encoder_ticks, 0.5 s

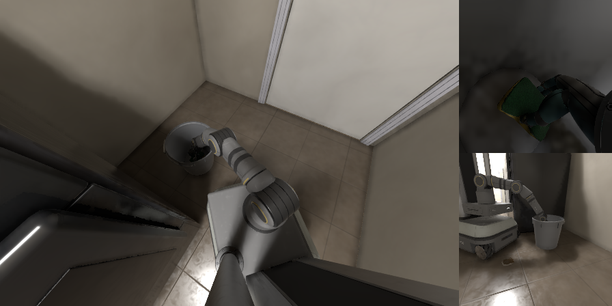R joints -19 89 9 56 7 14 -39, 520 234 61, -13 -21 -97, 64 73 -24, 39, tips 13 12 105, 17 63 106, 4 64 106. Torso joints 13. Camera 4 142 967, 47 -12 -87, -25 -97 0
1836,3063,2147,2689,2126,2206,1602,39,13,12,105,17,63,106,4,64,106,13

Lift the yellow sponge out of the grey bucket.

1914,2766,2197,2953,2099,2262,1551,24,13,19,104,17,58,105,4,60,105,13
